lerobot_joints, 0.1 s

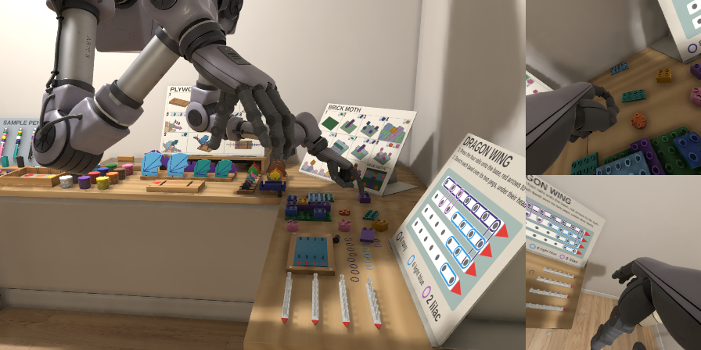R joints 7 24 133 21 -101 16, 450 -330 307, 0 0 -100, 100 0 0, 96, tips 15 -12 123, 26 105 124, 5 106 125, -16 106 122, -40 102 103. L joints -22 6 109 -12 -52 39, 366 328 52, 8 -9 -99, -88 -48 -3, 0, tips 32 -78 94, 26 -110 121, 5 -40 64, -11 -37 58, -27 -36 55. Torso joints 633. Base. Camera 752 -841 414, -47 85 -25, 88 48 -1
{"right_j1.pos": 7.4, "right_j2.pos": 23.7, "right_j3.pos": 133.4, "right_j4.pos": 20.7, "right_j5.pos": -100.7, "right_j6.pos": 16.2, "right_grip.pos": 100, "right_thumb_x.pos": 15.0, "right_thumb_y.pos": -12.1, "right_thumb_z.pos": 123.1, "right_index_x.pos": 25.9, "right_index_y.pos": 105.5, "right_index_z.pos": 124.4, "right_middle_x.pos": 5.0, "right_middle_y.pos": 106.4, "right_middle_z.pos": 125.3, "right_ring_x.pos": -16.1, "right_ring_y.pos": 106.2, "right_ring_z.pos": 121.7, "right_little_x.pos": -39.7, "right_little_y.pos": 102.0, "right_little_z.pos": 103.2, "left_j1.pos": -21.6, "left_j2.pos": 5.7, "left_j3.pos": 109.3, "left_j4.pos": -11.8, "left_j5.pos": -51.8, "left_j6.pos": 38.8, "left_grip.pos": 0, "left_thumb_x.pos": 32.4, "left_thumb_y.pos": -77.8, "left_thumb_z.pos": 94.3, "left_index_x.pos": 26.4, "left_index_y.pos": -109.8, "left_index_z.pos": 120.9, "left_middle_x.pos": 5.0, "left_middle_y.pos": -40.4, "left_middle_z.pos": 63.7, "left_ring_x.pos": -11.2, "left_ring_y.pos": -37.4, "left_ring_z.pos": 58.2, "left_little_x.pos": -26.9, "left_little_y.pos": -36.3, "left_little_z.pos": 54.5, "t1.pos": 632.9, "forward.pos": 0.0, "left.pos": 0.0, "turn_left.pos": 0.0}

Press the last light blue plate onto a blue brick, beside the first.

{"right_j1.pos": 7.5, "right_j2.pos": 23.7, "right_j3.pos": 133.4, "right_j4.pos": 20.7, "right_j5.pos": -100.7, "right_j6.pos": 16.2, "right_grip.pos": 100, "right_thumb_x.pos": 15.0, "right_thumb_y.pos": -12.0, "right_thumb_z.pos": 123.1, "right_index_x.pos": 25.9, "right_index_y.pos": 105.4, "right_index_z.pos": 124.4, "right_middle_x.pos": 5.0, "right_middle_y.pos": 106.3, "right_middle_z.pos": 125.3, "right_ring_x.pos": -16.1, "right_ring_y.pos": 106.2, "right_ring_z.pos": 121.8, "right_little_x.pos": -39.7, "right_little_y.pos": 102.0, "right_little_z.pos": 103.2, "left_j1.pos": -12.2, "left_j2.pos": 6.3, "left_j3.pos": 103.0, "left_j4.pos": -9.8, "left_j5.pos": -55.2, "left_j6.pos": 34.5, "left_grip.pos": 0, "left_thumb_x.pos": 32.5, "left_thumb_y.pos": -77.9, "left_thumb_z.pos": 94.6, "left_index_x.pos": 26.5, "left_index_y.pos": -109.7, "left_index_z.pos": 120.9, "left_middle_x.pos": 5.0, "left_middle_y.pos": -40.4, "left_middle_z.pos": 64.1, "left_ring_x.pos": -11.0, "left_ring_y.pos": -37.5, "left_ring_z.pos": 58.7, "left_little_x.pos": -26.6, "left_little_y.pos": -36.3, "left_little_z.pos": 54.4, "t1.pos": 632.9, "forward.pos": 0.0, "left.pos": 0.1, "turn_left.pos": 0.0}
